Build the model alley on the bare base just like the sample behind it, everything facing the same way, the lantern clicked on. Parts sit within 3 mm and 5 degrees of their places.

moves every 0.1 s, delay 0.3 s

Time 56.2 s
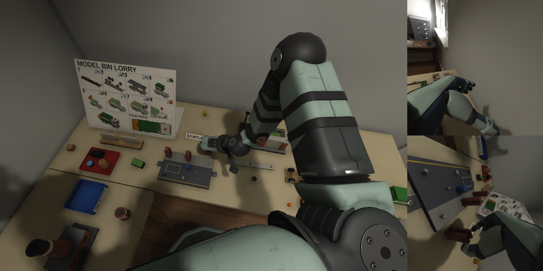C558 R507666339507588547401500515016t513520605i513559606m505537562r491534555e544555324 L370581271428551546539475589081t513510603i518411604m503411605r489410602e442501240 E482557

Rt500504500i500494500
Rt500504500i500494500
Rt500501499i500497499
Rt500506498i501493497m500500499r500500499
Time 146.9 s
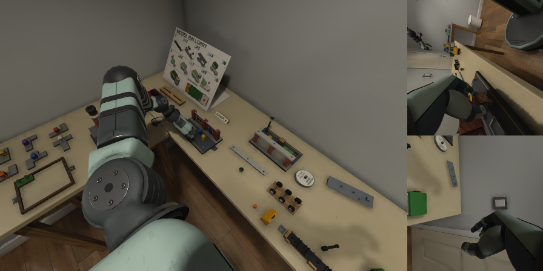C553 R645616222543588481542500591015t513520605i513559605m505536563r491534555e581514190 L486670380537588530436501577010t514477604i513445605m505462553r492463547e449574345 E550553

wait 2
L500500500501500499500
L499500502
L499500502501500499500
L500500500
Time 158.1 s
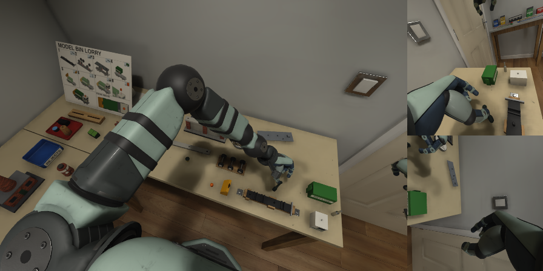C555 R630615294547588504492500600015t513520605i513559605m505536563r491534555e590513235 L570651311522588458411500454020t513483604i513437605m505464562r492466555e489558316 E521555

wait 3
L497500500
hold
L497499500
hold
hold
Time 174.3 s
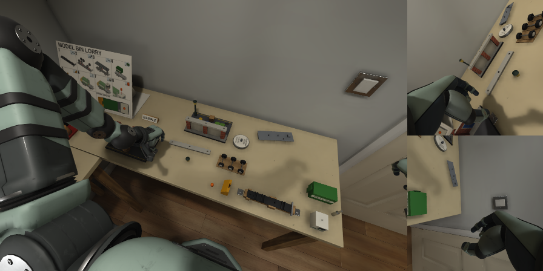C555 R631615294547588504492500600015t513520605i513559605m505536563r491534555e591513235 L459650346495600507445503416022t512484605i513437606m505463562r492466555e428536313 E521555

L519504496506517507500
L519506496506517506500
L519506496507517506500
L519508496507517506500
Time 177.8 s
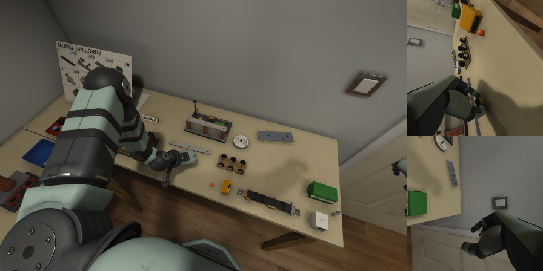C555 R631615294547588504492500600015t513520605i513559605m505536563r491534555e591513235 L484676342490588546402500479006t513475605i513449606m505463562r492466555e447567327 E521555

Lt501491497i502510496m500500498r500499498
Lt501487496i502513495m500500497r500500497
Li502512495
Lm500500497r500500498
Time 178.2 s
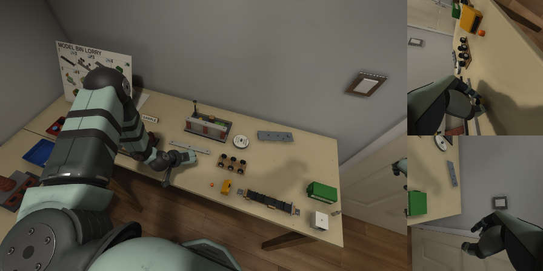C555 R631615294547588504492500600015t513520605i513559605m505536563r491534555e590513235 L484676342490588546402500479005t513475605i514451606m505463562r491466554e447567327 E521555

Lr500500498
Lm500500497r500500498
hold
Lt502488496m500500497r500500498
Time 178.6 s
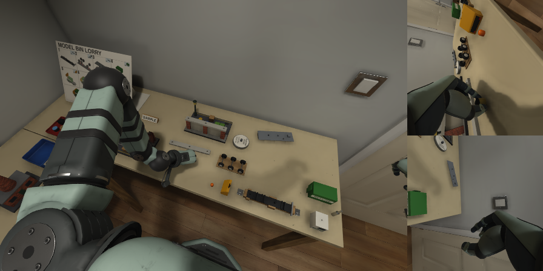C555 R631615294547588504492500600015t513520605i513559605m505536563r491534555e590513235 L484676342490588546402500479005t512474605i514451606m505463558r492466551e447567327 E521555

hold
L499498499
L499488499m500500498r500499498
L496476499500499500500
L489465500500498499500
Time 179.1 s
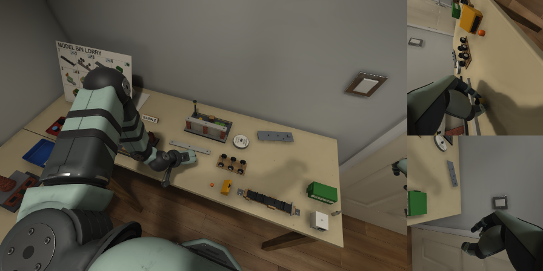C555 R631615294547588504492500600015t513520605i513559605m505536563r491534555e590513235 L484675342490588546402500479004t513474604i514451606m505463555r492466549e447567327 E521555

L480459501500497500500e477460488
L471459502501496500500m500499499r500499499e472460485
L463463503501495500500
L457469503501495500500
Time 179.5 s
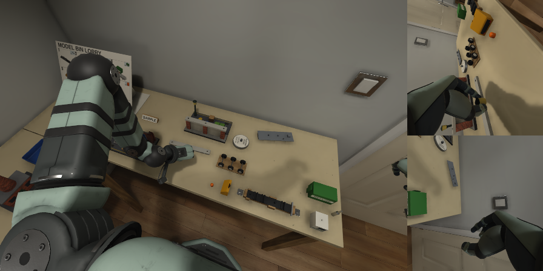C555 R630615294547588504492500600015t513520605i513559605m505536563r491534555e590513235 L480663343489588546403500477004t513474604i514451606m505463554r492465548e442554325 E521555

L454474504501494500500
L452480504501494500500
L451484504501494500500
L450489503501494500500
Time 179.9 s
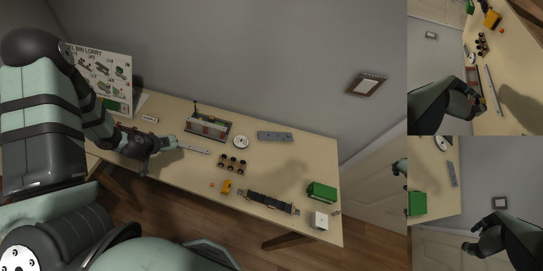C555 R631615294547588504492500600015t513520605i513559605m505536563r491534555e591513235 L461649345486588546405501469005t513474604i514451606m505462553r491464547e429541316 E521555

L452493503501494500500
L460501503501494500500
L471507502
L485510501500498500500
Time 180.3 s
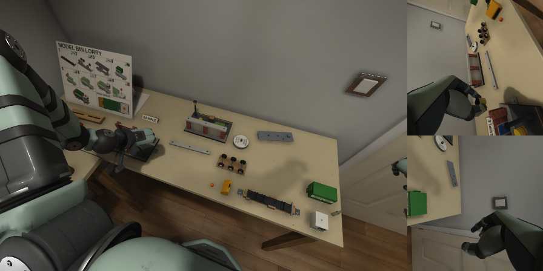C555 R631615294547588504492500600015t513520605i513559605m505536563r491534555e591513235 L441645347482587546408502461005t513474604i514451606m505462553r491464547e418537309 E521555

L495510500
L500507499
hold
L501501498
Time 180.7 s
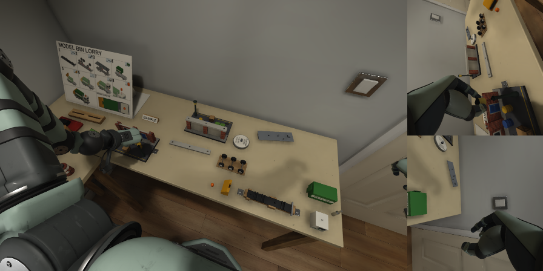C555 R631615294547588504492500600015t513520605i513559605m505536563r491534555e591513235 L436649347481587545409502458005t513474604i514451606m505462553r491464547e414540308 E521555

hold
L500500499
hold
hold
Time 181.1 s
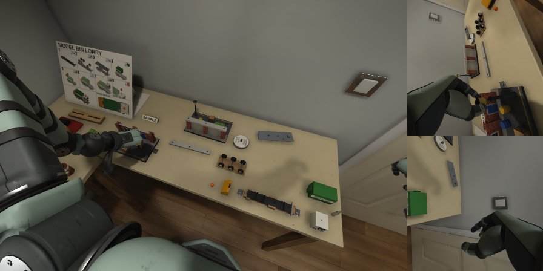C555 R631615294547588504492500600015t513520605i513559605m505536563r491534555e591513235 L436650347481587545409502458005t513474604i514451606m505462553r491464547e414542309 E521555

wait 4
L501499499
hold
hold
hold
L500500498501500500500
L501502498t503488497
L502504498501500499500
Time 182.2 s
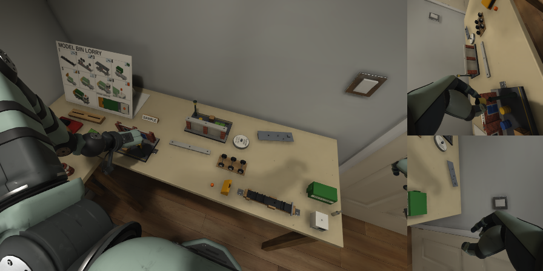C555 R631615294547588504492500600015t513520605i513559605m505536563r491534555e591513235 L436650347481587545409502458005t513474604i514451606m505462553r491464547e414542309 E521555

L501504499
L500503499
L501503499
L501504499
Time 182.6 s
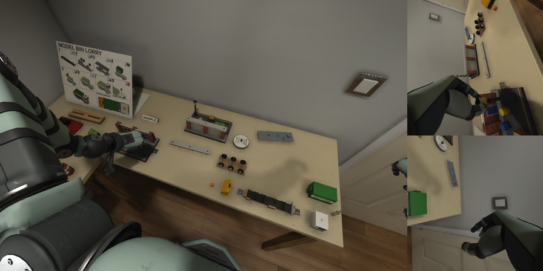C555 R631615294547588504492500600015t513520605i513559605m505536563r491534555e591513235 L436652347482587546409503458005t515474605i514451605m505462553r491464547e412544309 E521555

L500504499
L499503498
L500502498
L500499499
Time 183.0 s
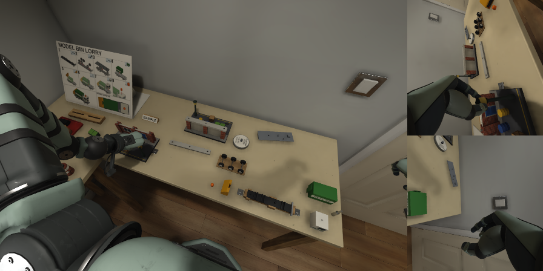C555 R631615294547588504492500600015t513520605i513559605m505536563r491534555e591513235 L436653347482587546409503458005t515474605i514451605m505462553r491464547e412545310 E521555

hold
hold
Lt500488496i501511496
hold
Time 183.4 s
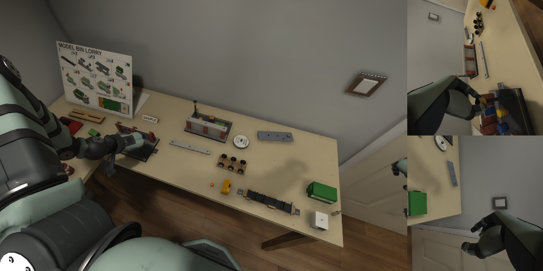C555 R631615294547588504492500600015t513520605i513559605m505536563r491534555e591513235 L436653347482587546409503458005t514474605i514451605m505462553r491464547e412545310 E521555

hold
Lt500490497i501509497
L500499498t500496499i500504499
L500498498t500501500i500499500
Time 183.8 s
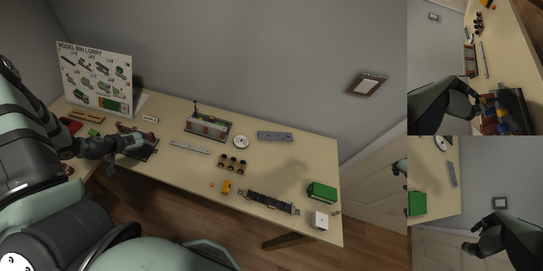C555 R631615294547588504492500600015t513520605i513559605m505536563r491534555e591513235 L436653347482587546409503458005t514474604i513451605m505462553r491464547e412545310 E521555

hold
Lt500501500
Li500499500
Lt501503500i500498500
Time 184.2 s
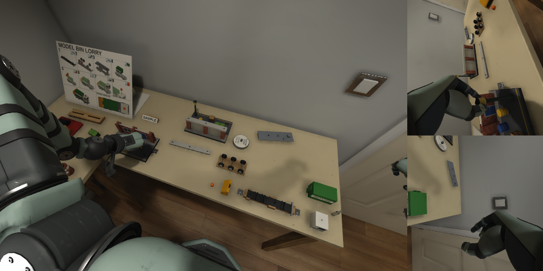C555 R631615294547588504492500600015t513520605i513559605m505536563r491534555e591513235 L436653347482587546409503458007t513475604i513449606m505462553r491464547e412545309 E521555

Lt500506500i499493499m500500502r500501502
Lt500504500m500501505r500501504
Lt499501500i499496500m500501504r500502506
Li500499500m500501506r500501505
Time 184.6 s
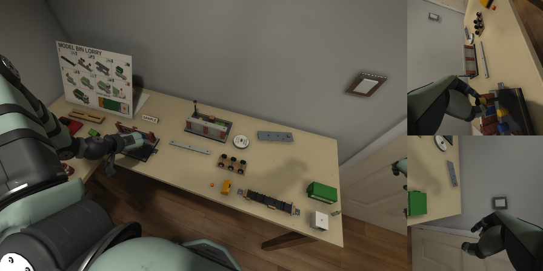C555 R631615294547588504492500600015t513520605i513559605m505536563r491534555e591513235 L436653347482587546409503458013t514479605i513445605m505462554r492465548e412545309 E521555

L500499499m500500503r500501504
L500497499m500499503r500500503
L500493499t500499500m500500502
L500489499m500500502
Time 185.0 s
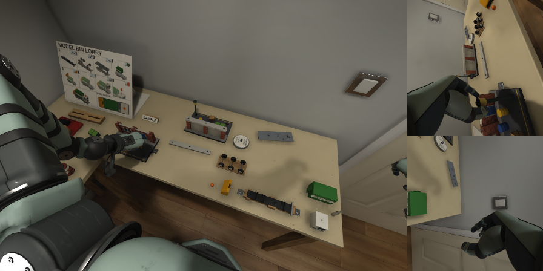C555 R631615294547588504492500600015t513520605i513559605m505536563r491534555e591513235 L436653347482587546409503458014t513479605i513443605m505463559r492466553e412545309 E521555

L500490499
Lm500500501
hold
hold
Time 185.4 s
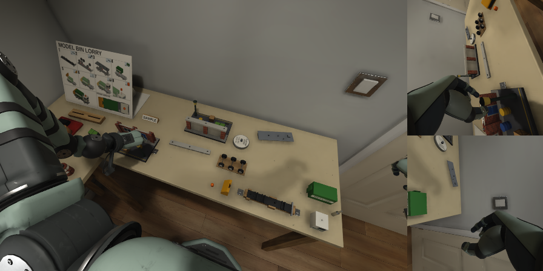C555 R631615294547588504492500600015t513520605i513559605m505536563r491534555e591513235 L436650347482587546409503458013t513479605i513443605m505463561r492466555e413542309 E521555

Lm500500501
hold
L501500499
hold
L500500499
hold
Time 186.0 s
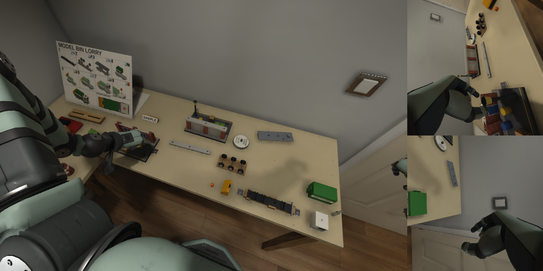C555 R631615294547588504492500600015t513520605i513559605m505536563r491534555e591513235 L436650347482587546409503458013t513478605i513443605m505463562r492466555e413542309 E521555

hold
L500497499t500499500
L500496499t500495500i500504500
L500496499
Lt499495500i500504500
L500500499t499495500i500504500
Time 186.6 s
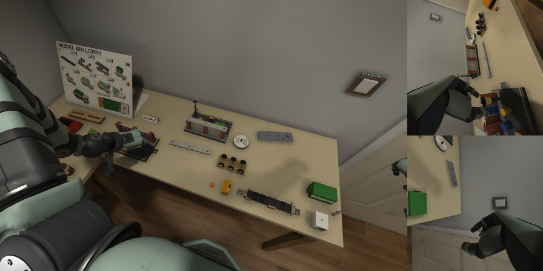C555 R631615294547588504492500600015t513520605i513559605m505536563r491534555e591513235 L436649347482587546409503458011t513477605i513443605m505463562r492466555e413541309 E521555

L500502499t500496500i501504500
L500504499t500496500i500504500
L500504499t500497499i500503499
L500504499t501493498i501506498m500500499r500500499
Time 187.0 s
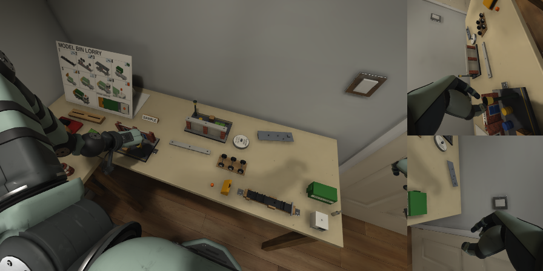C555 R631615294547588504492500600015t513520605i513559605m505536563r491534555e591513235 L436649347482587546409503458004t512472605i513448605m505463563r492466555e413542309 E521555

L500504498t502493498i501507498m500500498r500500498
Lm500500497
hold
Li501505498
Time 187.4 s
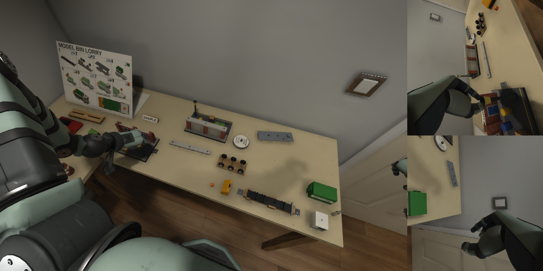C555 R631615294547588504492500600015t513520605i513559605m505536563r491534555e591513235 L437650348482587547409503458000t511468604i513451605m505463562r492466555e413543309 E521555

hold
Lt502496499i501504499
L499499499t500499500i500501500
L499496499t500501500i500500501
L499494499i500499500
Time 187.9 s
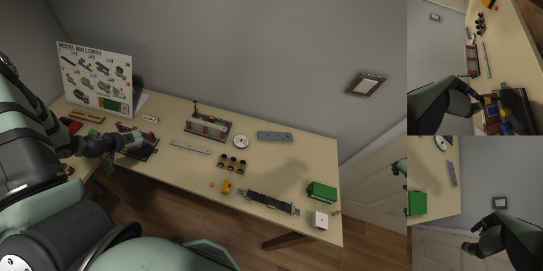C555 R631615294547588504492500600015t513520605i513559605m505536563r491534555e591513236 L437651348482587547409503458000t511468604i513451605m505463560r492466553e413543309 E521555

L499493498t500502500
Lt501504500i500498500m500500501r500500501
Lm500500502
Lr500500502
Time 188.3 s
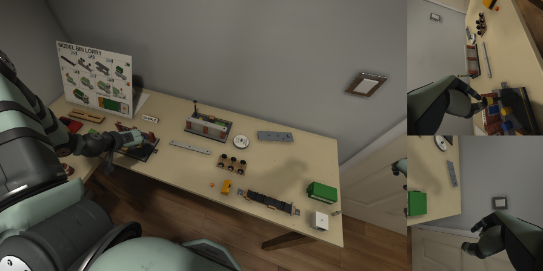C555 R631615294547588504492500600015t513520605i513559605m505536563r491534555e591513235 L436648347482587546409503458000t511469604i513450605m505463560r492466553e414541308 E521555

Li499499500
Lt501501501m500500501
hold
hold
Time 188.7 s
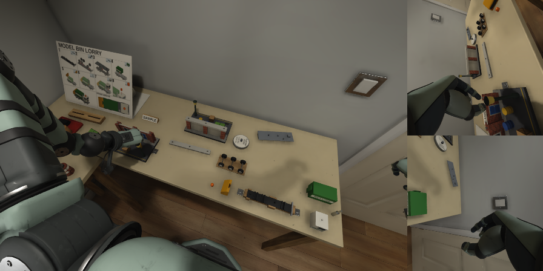C555 R631615294547588504492500600015t513520605i513559605m505536563r491534555e591513235 L436648347482587546409503458004t512472604i513449605m505463561r492466555e414541308 E521555

hold
hold
hold
hold
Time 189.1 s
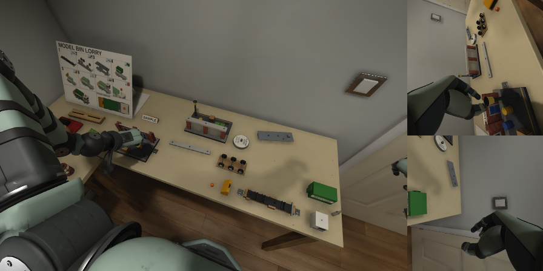C555 R631615294547588504492500600015t513520605i513559605m505536563r491534555e591513235 L436648347482587546409503458005t512473605i513449605m506463562r492466555e414541308 E521555

L500498500
L496493501500499500500t500503500i500497500
L490488504500497500500t500507500i500493500
L478488509500494500500t500510500i500490500
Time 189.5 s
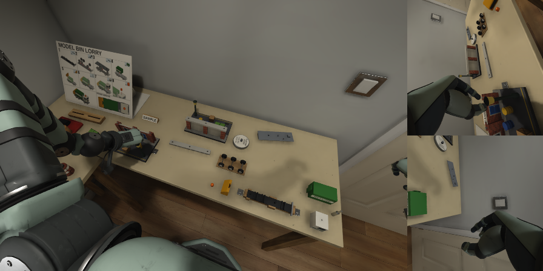C555 R631615294547588504492500600015t513520605i513559605m505536563r491534555e591513235 L436648347482587546409503458005t512473605i513449605m506463562r492466555e414541308 E521555

L466492515500491500500t500511500i499489500
L457497520500488500500t500511500i499489500
L454500521499487500500i500492500
L452503522499487500500
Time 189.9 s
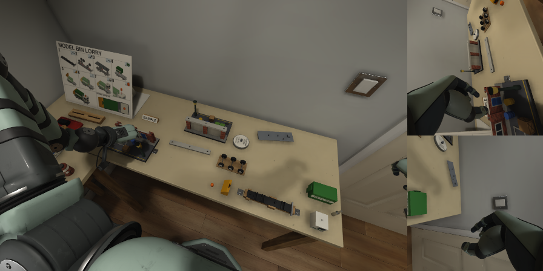C555 R631615294547588504492500600015t513520605i513559605m505536563r491534555e591513235 L428644351478587544413503451018t512482605i513439605m506463562r492466555e414537306 E521555

L452505522500488500500
L453507522500488501500e486516499
L454509522499487500500e486519499
L454511521499487500500e486523500
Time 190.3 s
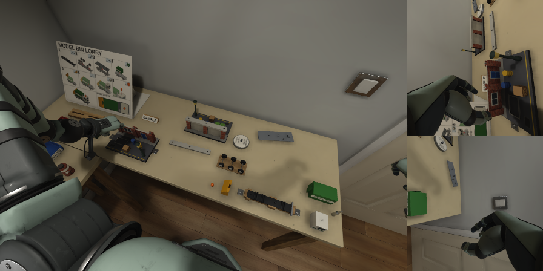C555 R631615294547588504492500600015t513520605i513559605m505536563r491534555e591513235 L408646361471588538423502436029t512489605i513432605m506463562r492466555e411541306 E521555

L455514520499488500500e486527501
L457518521500489501500
L459523520500489501500
L466529517500490500500
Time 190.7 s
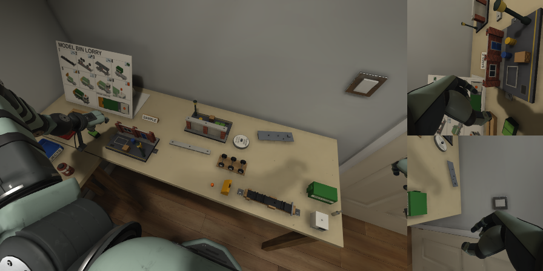C555 R631615294547588504492500600015t513520605i513559605m505536563r491534555e591513235 L389651370465588531436501423030t512490605i513431605m506463562r492466555e405550305 E521555

L474531513500492500500
L485527507
L495520502
L501510499500500500500
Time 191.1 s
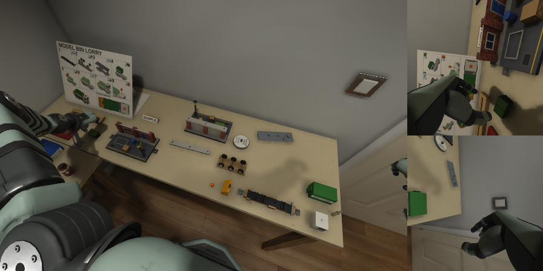C555 R631615294547588504492500600015t513520605i513559605m505536563r491534555e591513235 L372664378460588524448500414030t512490605i513431605m506463562r492466555e400567306 E521555

L502503498
hold
L501500499
hold
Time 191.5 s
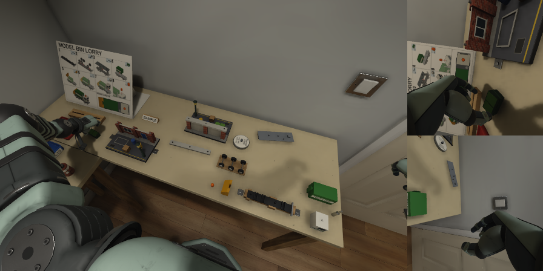C555 R631616294547588504492500600015t513520605i513559605m505536563r491534555e591513235 L372668378460588524449500414030t512490605i513431605m506463562r492466555e401574307 E521555

hold
hold
hold
hold
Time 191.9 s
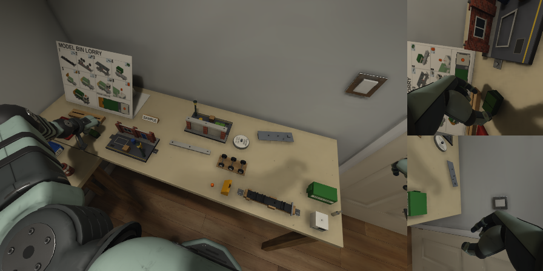C555 R631615294547588504492500600015t513520605i513559605m505536563r491534555e591513235 L372669378460588524449500414030t512490605i513431605m506463562r492466555e401574307 E521555

L501498498
L501497498
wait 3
L497505497t500495500i500503500
L494512497500499500500t500494500i500505500
